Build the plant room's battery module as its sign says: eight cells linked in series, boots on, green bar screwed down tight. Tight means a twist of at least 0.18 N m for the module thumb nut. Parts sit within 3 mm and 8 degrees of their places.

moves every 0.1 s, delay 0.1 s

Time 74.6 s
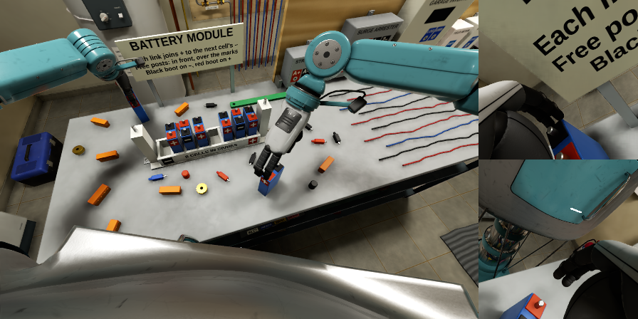C559 R523593307500600500431500428078t516500625i524593626m507594626e598537292 L408608381500600500554500416073t515498625i524409626m506410626e388546296

L500507500t500497500i500503500m500505500
Lt500497500i500503500m500505500
Lt500497500i500504500m500505500
Lt500497500m500501500
Lt500497500i500504500
L500499500t500497500i500504500
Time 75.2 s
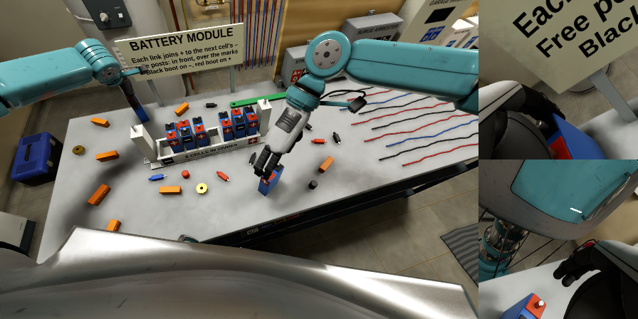C559 R523593307500600500431500428078t516500625i524593626m507594626e598537292 L408611381500600500554500416063t516494625i524414626m506416626e389547296

L500493500t500496500i500504500
L500486500i500499500
L501477500i500501500m500503499
L501472500t500488499i499506499m500507498
L500474500t501479498i499511499m500511498
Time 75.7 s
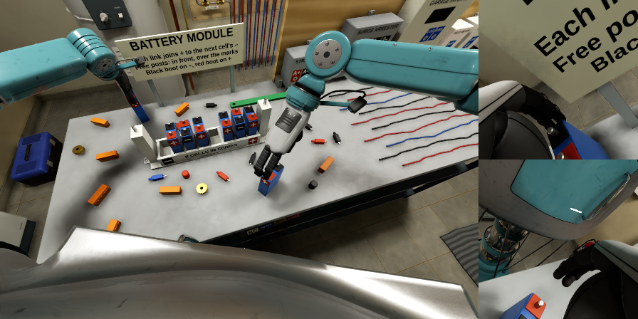C559 R523593307500600500431500428078t516500625i524593626m507594626e598537292 L408605381500600500554500416059t516491625i524416626m506416626e388545295

L499482499t501476496i499513498m500513497
Lt501479495i499513498m500513498
L500498500t499505502i501500501m500499502
Lt499506503i501501502m500500503
Lt499506503i501501501m500501502
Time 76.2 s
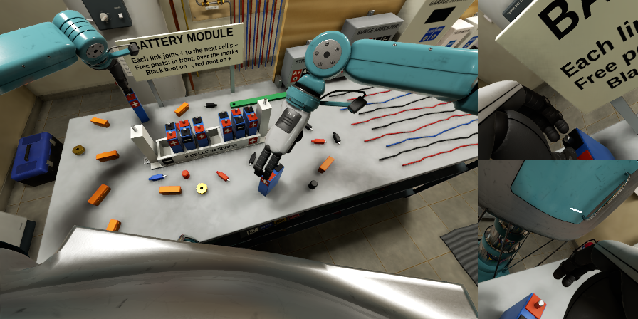C559 R523593307500600500431500428078t516500625i524593626m507594626e598537292 L408598381500600500554500416019t516466621i523431624m506432623e387543295

L500500500t499498500i500505500
Lt500496500i500506500m500505500
Lt500496500m500505500
Lt500497500i500505500m500505500
Lt500497500i500506500m500505500
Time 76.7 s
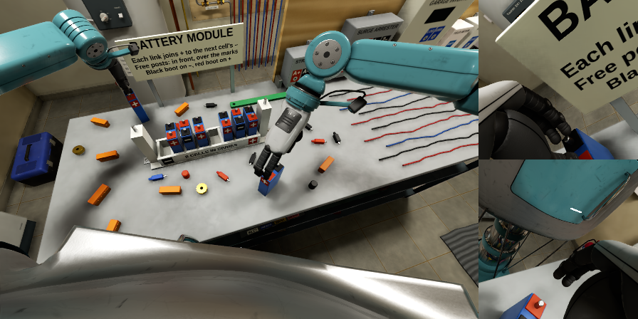C559 R523593307500600500431500428078t516500625i524593626m507594626e598537292 L408598381500600500554500416020t515470624i524435626m506434625e387543295

Lt500497500i500506500m500505500
Lt500497500i500506500m500505500
Lt500496500i500506500m500505500
Lt500496500i500506500m500505500
L500499500t500503500i500496500m500496500
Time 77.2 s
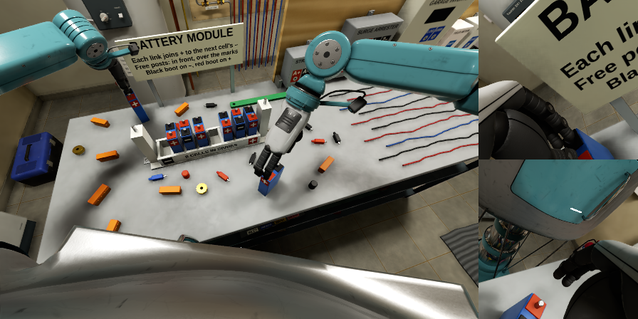C559 R523593307500600500431500428078t516500625i524593626m507594626e598537292 L408598381500600500554500416007t515465624i524444626m506442625e387543295

L500495500t500510500i500487500m500489500
L500491500t500516500i499487499m500483500
L500489500t500518500i500480500m500482500
L500490500t500519500i500480500m500482500
L500494500t500519500i500479500m500482500
